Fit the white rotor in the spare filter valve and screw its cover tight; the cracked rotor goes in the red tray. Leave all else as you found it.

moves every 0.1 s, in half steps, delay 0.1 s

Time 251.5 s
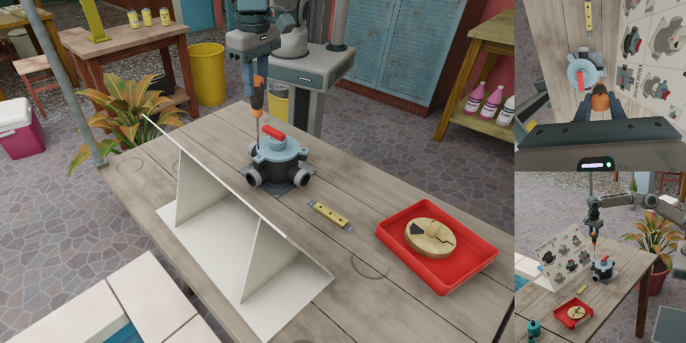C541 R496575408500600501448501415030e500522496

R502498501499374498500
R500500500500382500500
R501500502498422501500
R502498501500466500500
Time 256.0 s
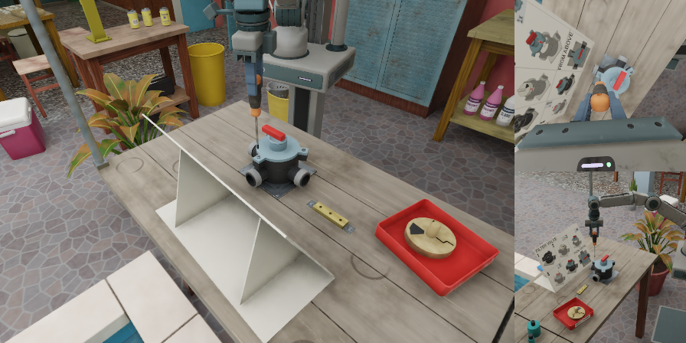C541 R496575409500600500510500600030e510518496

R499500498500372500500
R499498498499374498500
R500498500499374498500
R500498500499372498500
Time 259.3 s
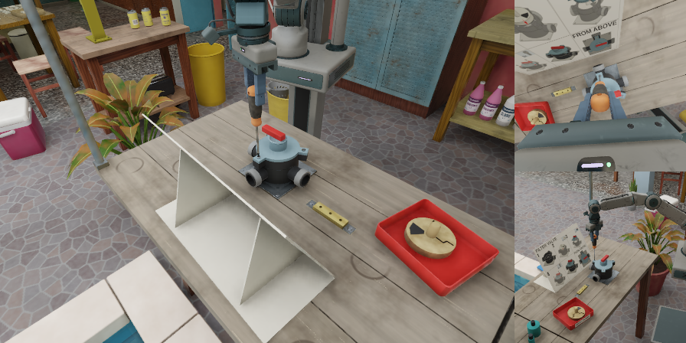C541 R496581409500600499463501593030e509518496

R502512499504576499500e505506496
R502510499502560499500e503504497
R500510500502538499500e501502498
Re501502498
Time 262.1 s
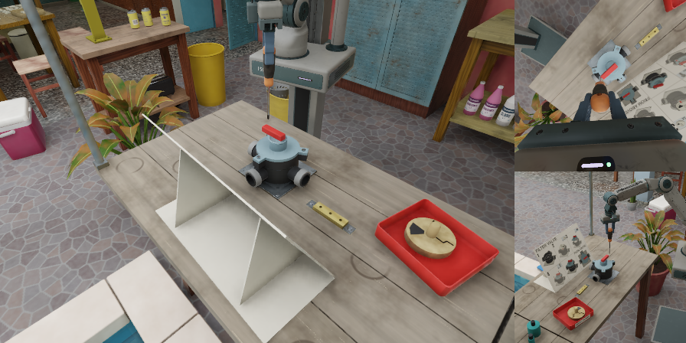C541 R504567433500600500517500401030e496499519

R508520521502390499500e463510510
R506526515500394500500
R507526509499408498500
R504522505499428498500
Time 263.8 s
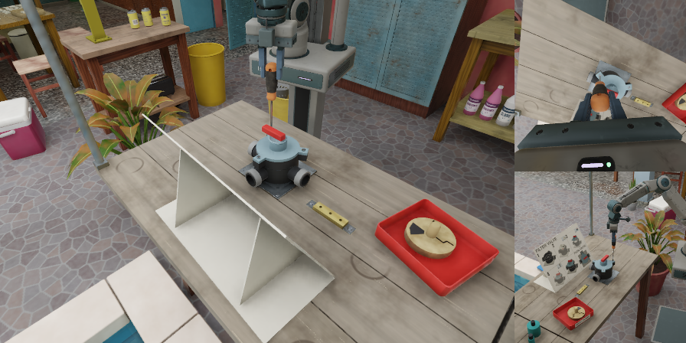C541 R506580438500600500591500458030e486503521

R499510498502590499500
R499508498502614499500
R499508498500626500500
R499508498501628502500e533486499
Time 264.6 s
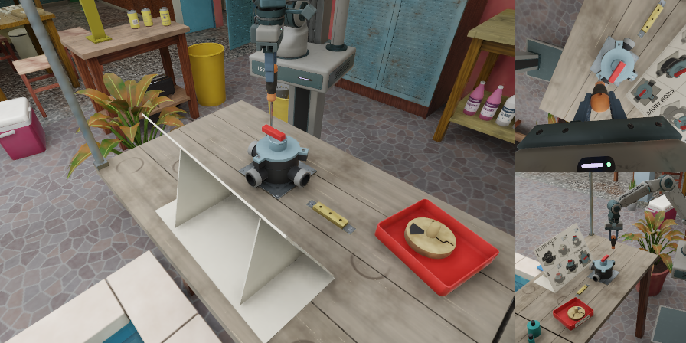C541 R505580437501600500459500409030e499496521

R498508501502628501500
R499508502502628501500
R499506502502628501500
R499506502502628501500
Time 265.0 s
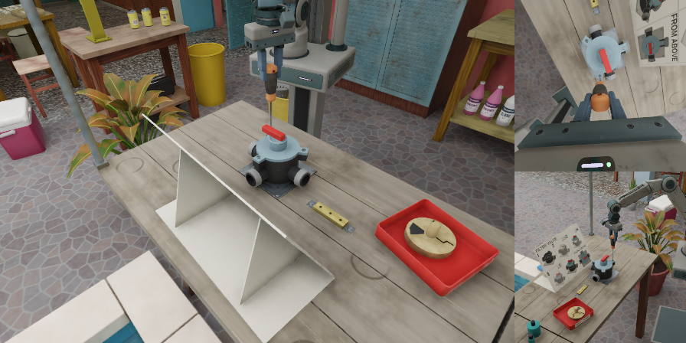C541 R505580437500600500406500465030e505495521

R499506504502630501500
R501506504502630501500
R501506504502628501500
R501506504502628499500e522498496
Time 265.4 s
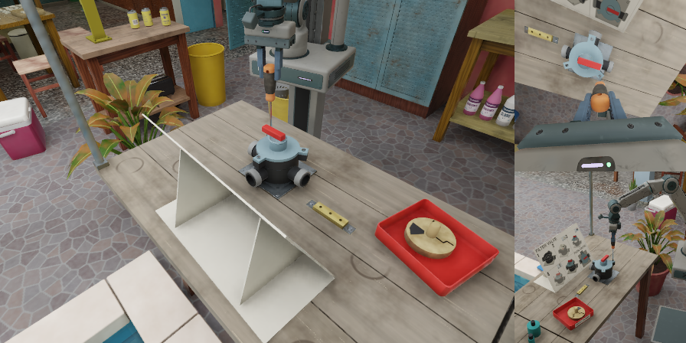C541 R505580437500600500421500561030e513493521

R501506504502628499500
R501506504502628499500
R502506501502628501500
R502506501502630501500
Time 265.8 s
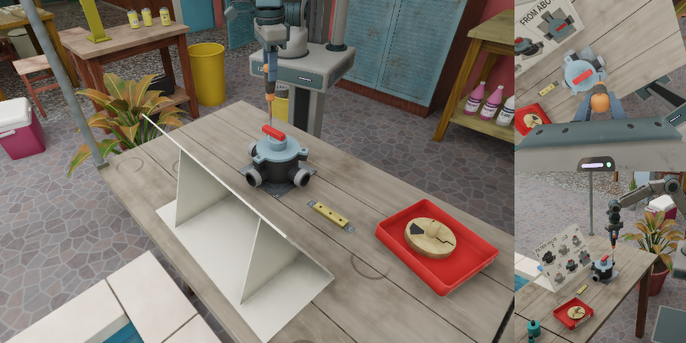C541 R505580438500600499486501599030e516492521

R502506501502630499500
R502506501502626499500
R502506501502606501500
R502502499502578501500
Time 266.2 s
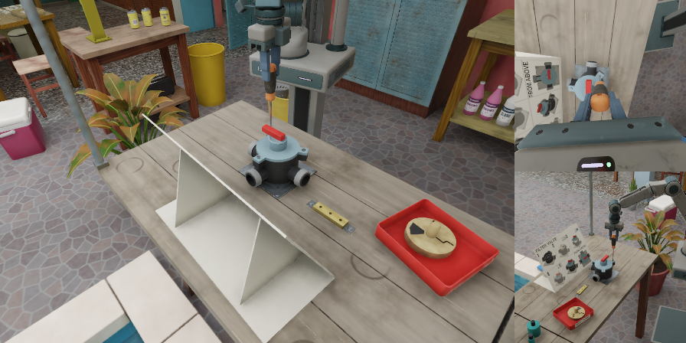C541 R505580438500600499569500573030e522492520

R501490502502526499500
R499474502502476499500
R499462502500426500500
R498466501499394498500
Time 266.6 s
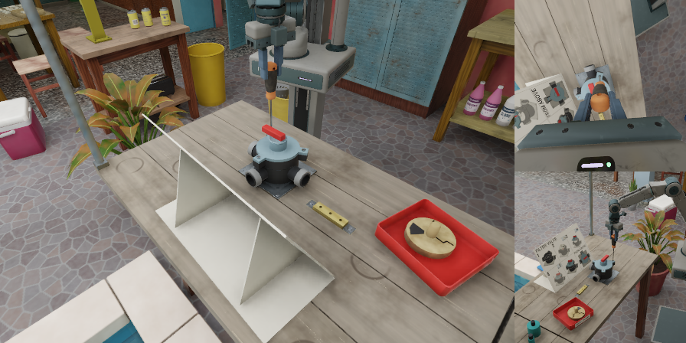C541 R506578438500600501584500555030e523492520

R498482499499376498500
R498492499499374498500
R498498501500374500500e470500504
R498498501500374500500
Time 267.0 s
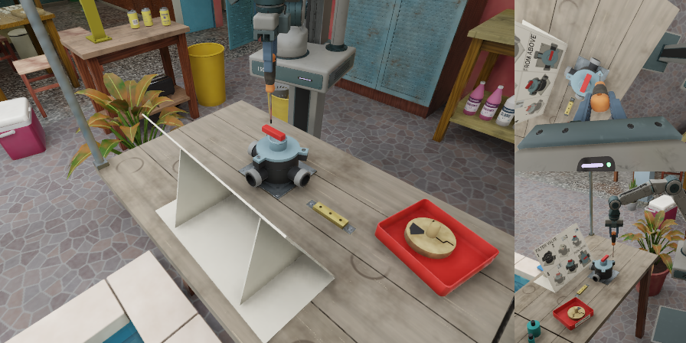C541 R505574438500600500518500598030e519491522

R498500499499372498500
R499500498499372498500
R499500498500372500500
R500500500500374500500
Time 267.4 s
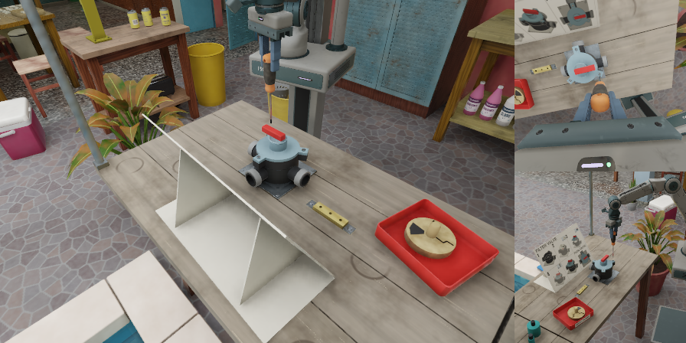C541 R505574437500600500427500568030e512492522

R499500498499374498500
R501498498499374498500
R501498498500372500500
R502500499500372500500
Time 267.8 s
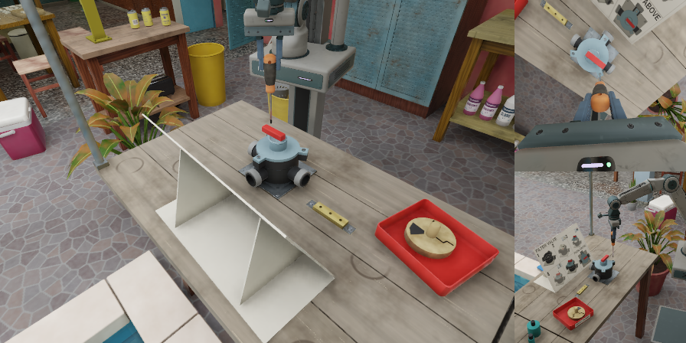C541 R505574437501600500400501497030e508493522

R502500499500372500500
R502498499499374498500e466510503
R502498501499374498500
R501500502499374498500
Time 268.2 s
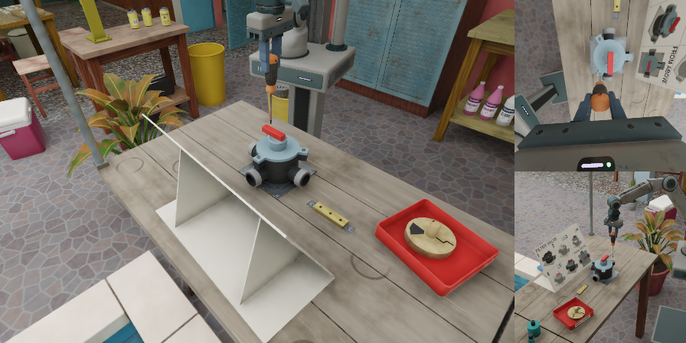C541 R506574437500600500449500414030e501495523

R502500501500374500500
R502500501500382500500
R500498500500422500500
R500498500499468498500
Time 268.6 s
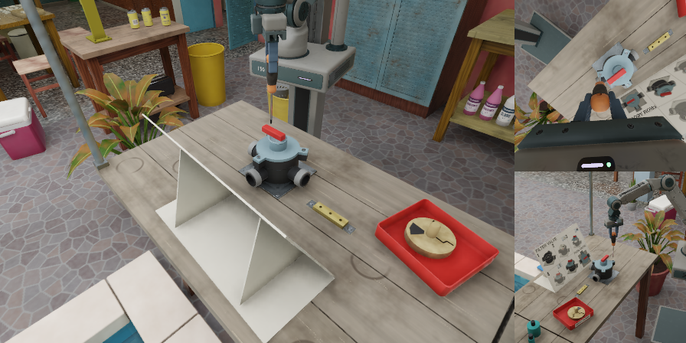C541 R506574437500600501523501403030e497497523

R501498502500494500500
hold
R500498500
hold
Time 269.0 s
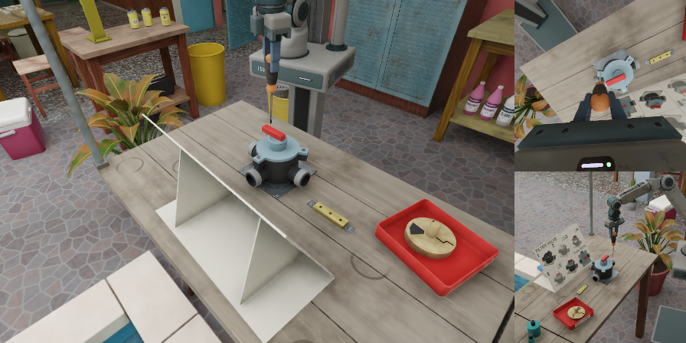C541 R506574437500600501537501407030e496497523

R500502500500494500500
R501514502499466498500
R501524502499440498500
R498526501500440500500
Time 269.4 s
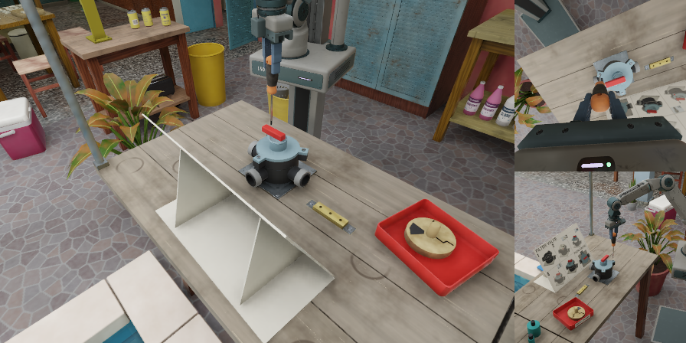C541 R506577437500600500556500417030e493499522

R500520500500460500500
R500516500500494500500
R500514500500528500500
R498510501500572500500
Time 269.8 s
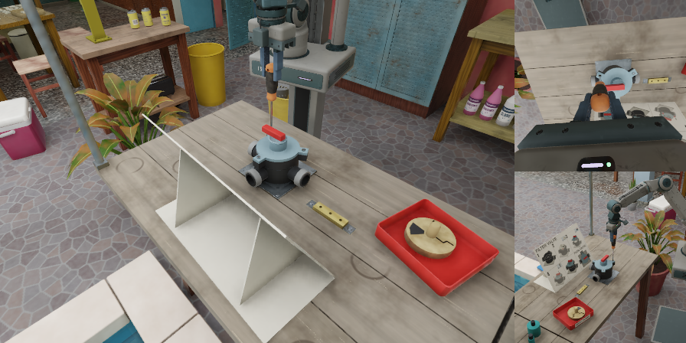C541 R506580437500600500563500422030e492500521

R498510501500606500500e525490499
R498508499501624502500e529488498
R498508499501628502500
R498508499502628501500
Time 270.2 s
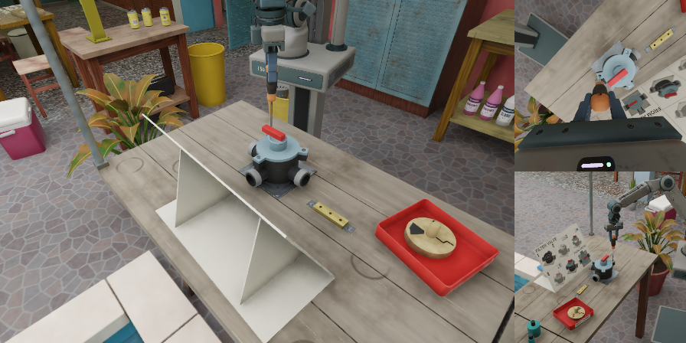C541 R505580437501600500488500401030e498497521

R496508501501630502500
R496508501501630502500
R496508501501630502500
R496506501502628501500
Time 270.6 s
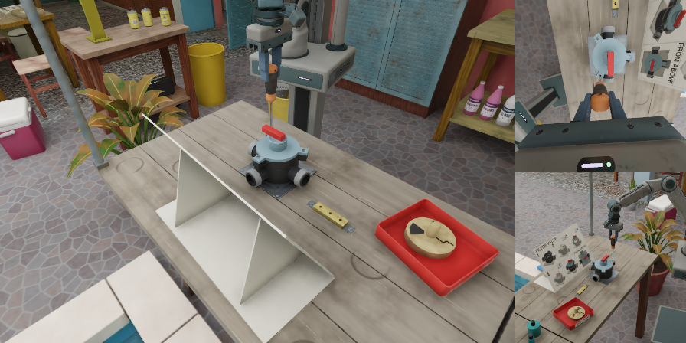C541 R505580437501600500422500438030e503495521

R497506503502628501500
R499506502502630501500
R499506504502630501500
R499506504502628501500
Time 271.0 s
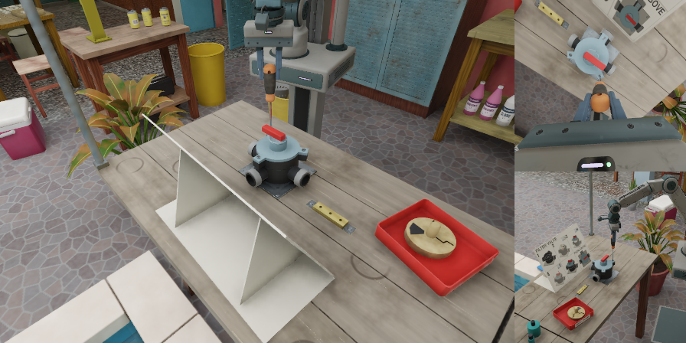C541 R505580437501600500406501533030e511493521

R499506504502628501500
R501506504502630501500
R501506502502630501500
R501506502502630501500
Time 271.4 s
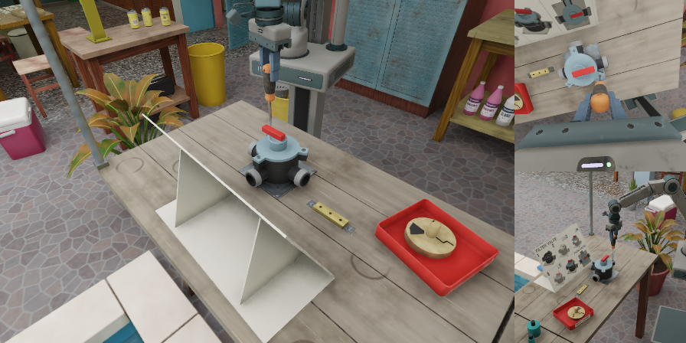C541 R505580438501600499467501594030e517492520

R501506502502628501500
R501506502502628501500e521502494
R501506502502630501500
R501506502502630501500
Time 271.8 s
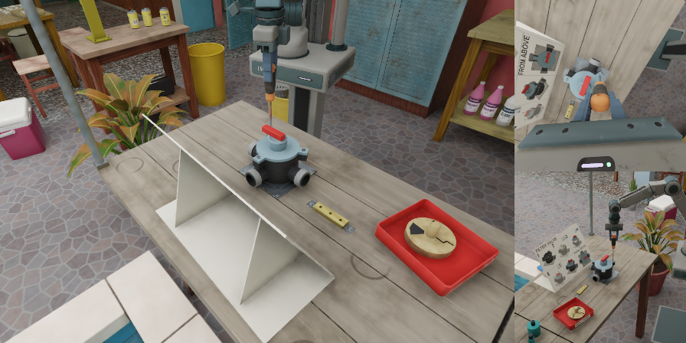C541 R505580438500600500543500590030e520492520

R500502500502618501500
R500490500502560501500
R499474502502492501500
R497464503500428500500
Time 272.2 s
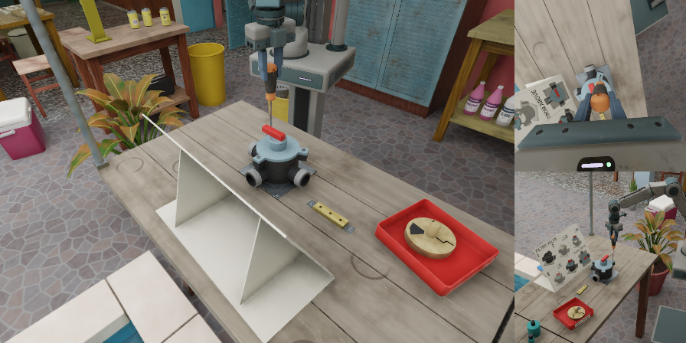C541 R505578438500600501584500554030e524492519

R499466502499392498500
R498480499499376498500
R498492499499374498500
R498498501499374498500
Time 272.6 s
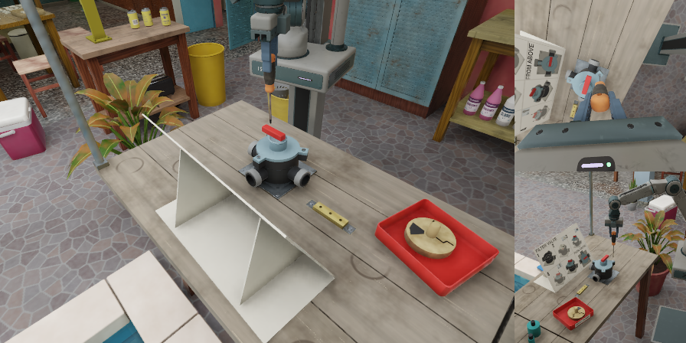C541 R505574438500600500529499596030e521491521

R500500500499374498500
R499500498500374500500
R499500498500372500500
R499498498499372498500
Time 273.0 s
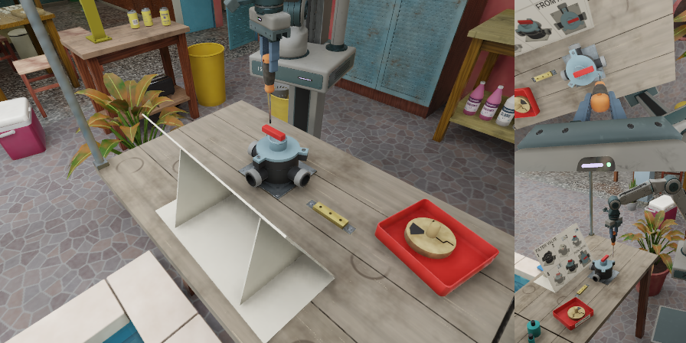C541 R505574438500600501435499576030e515492522

R499498498499374498500
R499500498499374498500
R501500498500372500500
R501498498500372500500e468506503
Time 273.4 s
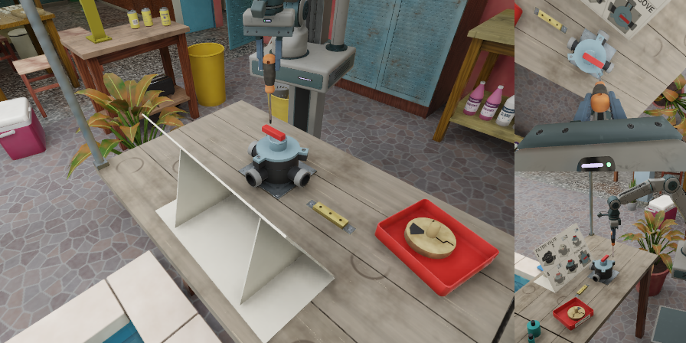C541 R505574437500600501400500497030e510493522

R502498499499374498500
R500500500499374498500
R502500499499372498500
R504498501500372500500
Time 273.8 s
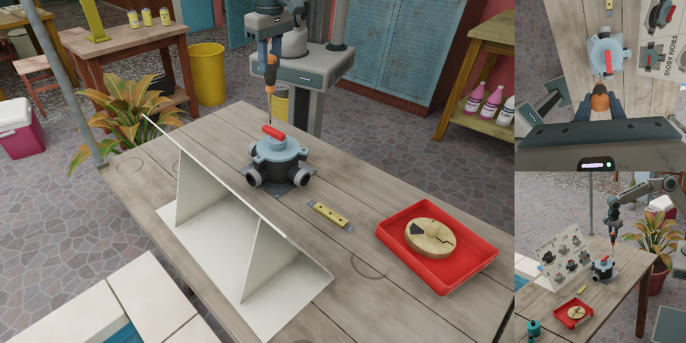C541 R505574437500600500440501420030e504494522

R502498501500374500500
R502500501499374498500
R501500502499384498500
R501500502499424498500
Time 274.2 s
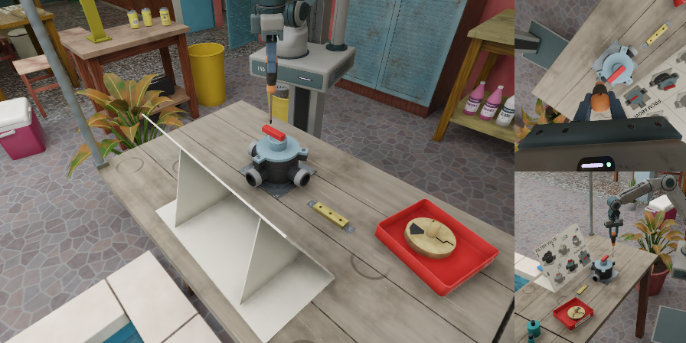C541 R506574437500600500514500401030e500495522

R501498502500466500500
hold
hold
hold
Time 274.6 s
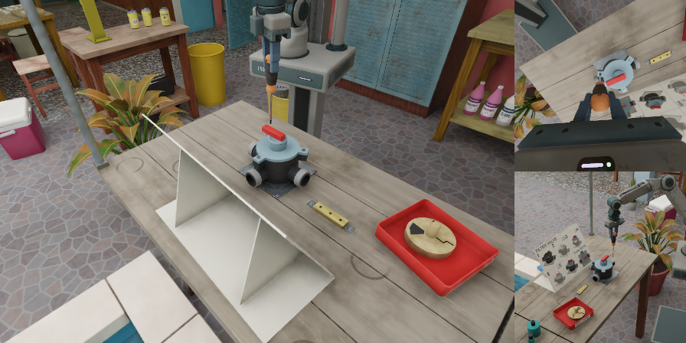C541 R506574437500600501537500407030e497496523

R502512499500468500500
R502526501500438500500
R502528501499438498500
R501520502499460498500
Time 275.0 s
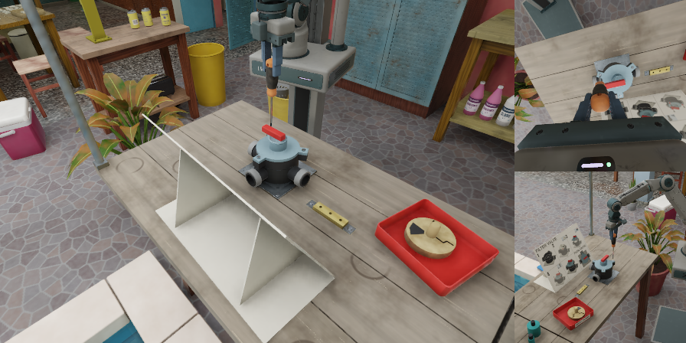C541 R506578437500600501561501420030e495498522

R500516500500494500500
R500516500500528500500
R500510500500570500500
R500510500500606500500
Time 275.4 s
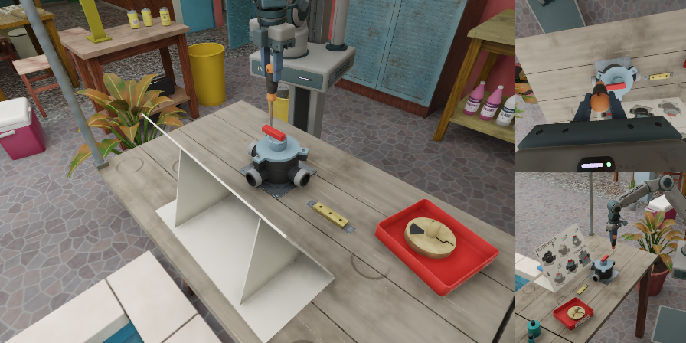C541 R506580437500600500558500419030e494499521

R499508498500624500500
R499508496502628499500
R498508499502630499500
R498508499500630500500e526494497
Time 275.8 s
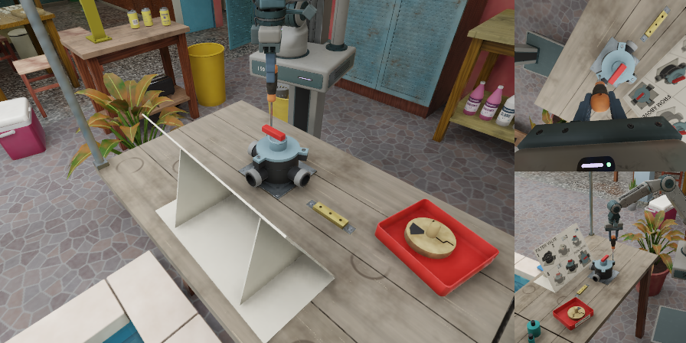C541 R505580437500600500467500406030e502496521

R498508501501630502500
R496508501501628502500
R496508501500628500500
R497506503500630500500
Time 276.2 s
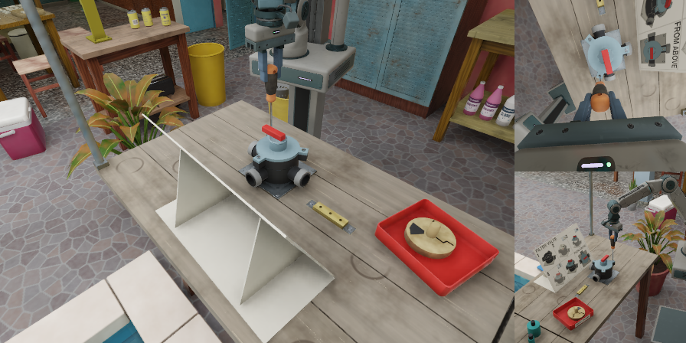C541 R505580437500600500406500467030e508494521

R499506502502630501500
R499506502502630501500
R499506502502630501500
R499506504501630502500
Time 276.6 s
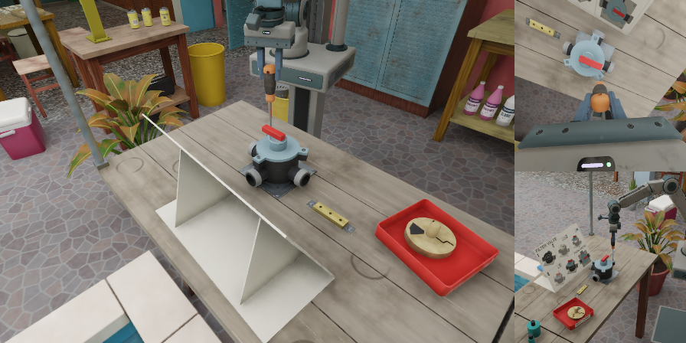C541 R505580437501600500415501553030e514493520

R499506504502628501500
R501506502502628501500
R501506502502630501500
R501506504502630501500
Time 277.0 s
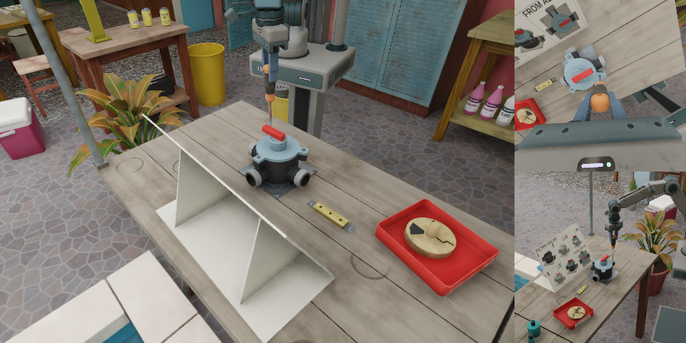C541 R505580438500600500489500599030e519492520

R501506504502630501500
R501506502502630501500
R502506501502630501500
R502502501502618501500
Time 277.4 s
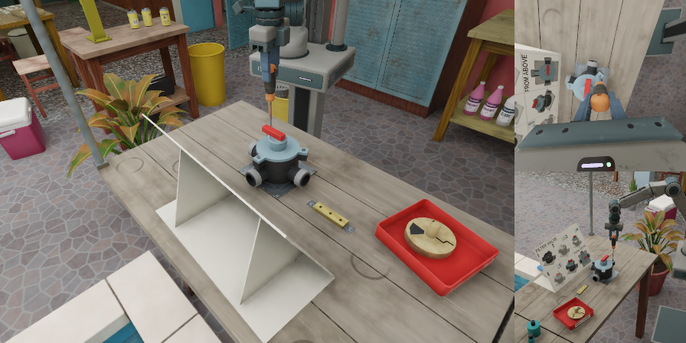C541 R505580438500600500571500571030e525492519

R501490502502560501500
R499474502502490499500
R497462503500428500500
R496466501499394498500
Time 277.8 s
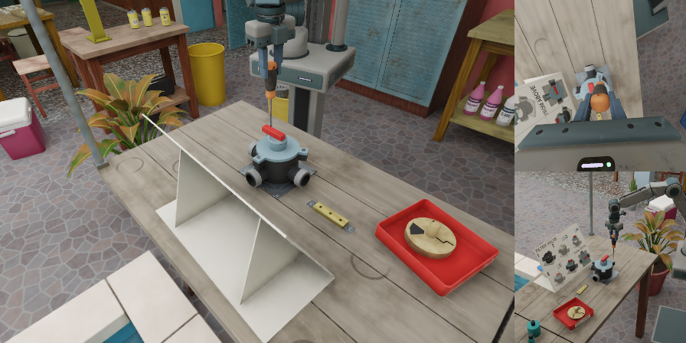C541 R505576438500600500574500567030e525492520

R498480499499378498500
R497494497499374498500
R498498499500372500500
R498498501500372500500
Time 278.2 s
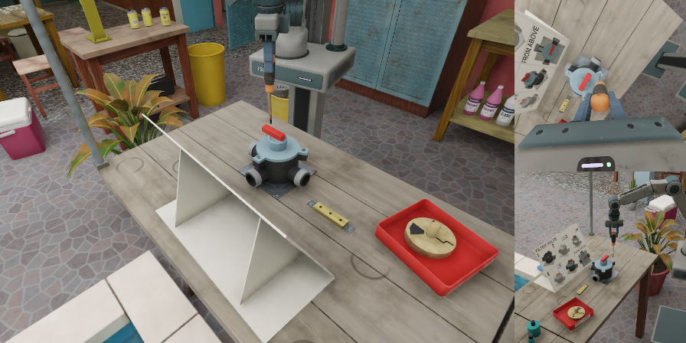C541 R505574438500600500496500600030e521491521

R499500498499374498500e468502505
R499500498499374498500
R499500498499374498500
R501500498500372500500
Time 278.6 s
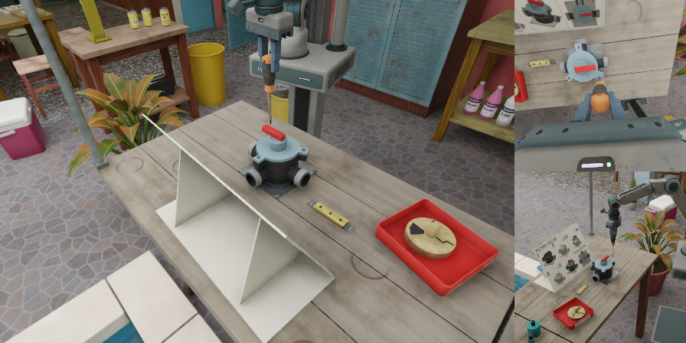C541 R505574437500600500420500560030e515492522

R501500498500372500500
R501498498499372498500
R502498499499374498500
R502498499499374498500
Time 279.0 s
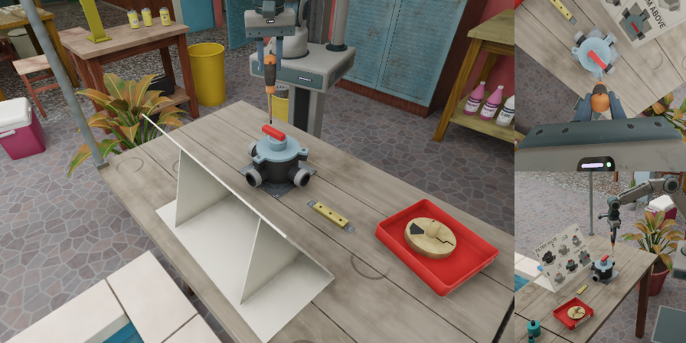C541 R505574437500600501401501485030e511493522

R502500499500374500500
R502500499500372500500
R502500501499372498500
R502498501499374498500
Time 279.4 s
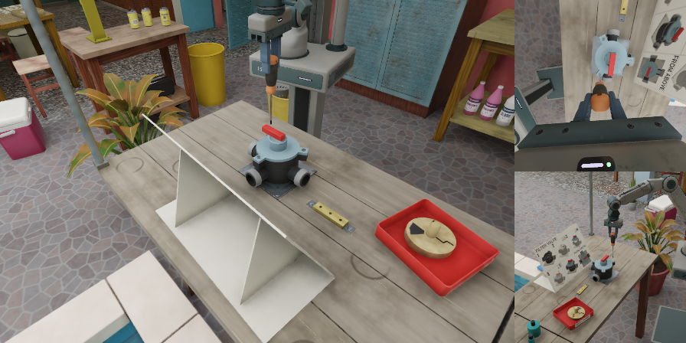C541 R505574437500600501450501414030e506494522

R502498501499376498500
R502500501498384501500
R501500502498422501500
R501498502500466500500
